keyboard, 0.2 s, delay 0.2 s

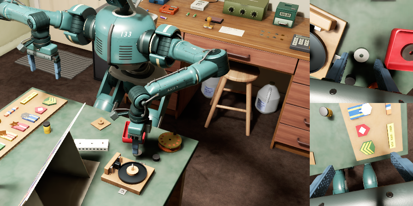R -389 746 1249, 0 100 0, -90 0 43, 110. L -17 884 994, -1 100 0, 20 0 98, 51. Base. Camera 1707, 3 57 82, 100 -5 0

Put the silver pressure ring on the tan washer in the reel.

L> f10
